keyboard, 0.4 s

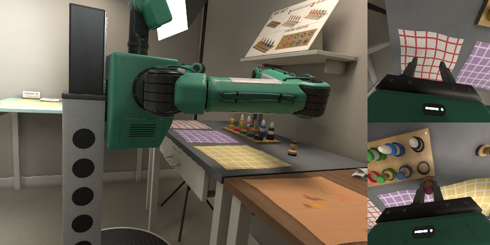R 335 149 1025, 0 100 0, 33 0 -94, 21. L 77 121 1392, 0 100 -1, 32 -1 -95, 59. Base. Camera 1040, 1 17 99, 100 -8 0

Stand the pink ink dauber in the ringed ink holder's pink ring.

R> a42 f1 w66 x3
